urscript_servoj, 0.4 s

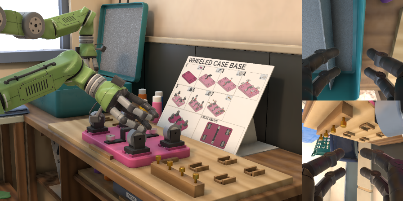R joints -7 -31 18 119 104 87 120, 429 -338 149, 54 -67 -51, 76 65 -6, 24, tips 18 -20 147, 18 20 147, -18 20 147, -18 -20 147. L joints 23 35 35 32 135 127 -159, 607 424 156, 0 0 -100, -1 -100 0, 43, tips 18 30 146, 18 -29 146, -18 -29 146, -18 29 146. Torso joints 758. Base. Camera -134 -1233 404, 53 83 -19, 84 -54 0
servoj([-0.1292, -0.5412, 0.3088, 2.0813, 1.8229, 1.5134, 2.0926]) # right
rq_move(206) # right
set_thumb([0.018, -0.020, 0.147]) # right
set_index([0.018, 0.020, 0.147]) # right
set_middle([-0.018, 0.020, 0.147]) # right
set_ring([-0.018, -0.020, 0.147]) # right
servoj([0.4070, 0.6041, 0.6194, 0.5513, 2.3540, 2.2172, -2.7751]) # left
rq_move(168) # left
set_thumb([0.018, 0.030, 0.146]) # left
set_index([0.018, -0.029, 0.146]) # left
set_middle([-0.018, -0.029, 0.146]) # left
set_ring([-0.018, 0.029, 0.146]) # left
set_torso([0.758])
set_base([0.000, 0.000, 0.0000])

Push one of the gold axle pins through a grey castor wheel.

servoj([0.0146, -0.4993, 0.1600, 1.9498, 1.8317, 1.1426, 2.4452]) # right
servoj([0.4065, 0.6047, 0.6187, 0.5511, 2.3538, 2.2164, -2.7743]) # left
set_middle([-0.018, -0.028, 0.146]) # left
set_base([0.000, 0.000, 0.0003])
